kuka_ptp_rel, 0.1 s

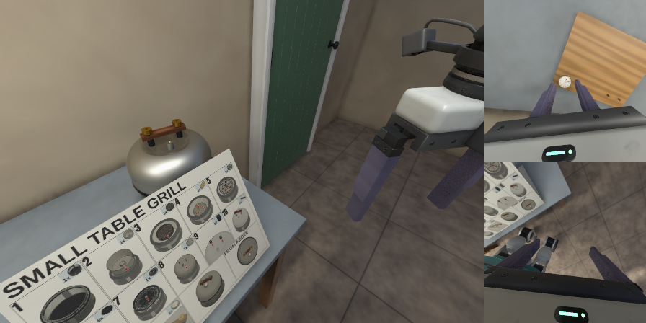R joints 131 48 -104 114 -59 95 -131, 370 -200 312, 0 0 -100, 26 -97 0, 128. L joints 85 98 -100 54 99 -79 -159, 221 773 81, 0 0 -100, -92 40 0, 50. Torso joints 331. Base. Camera 155 9 550, 77 8 -63, 10 -99 0

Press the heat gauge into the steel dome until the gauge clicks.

; hold
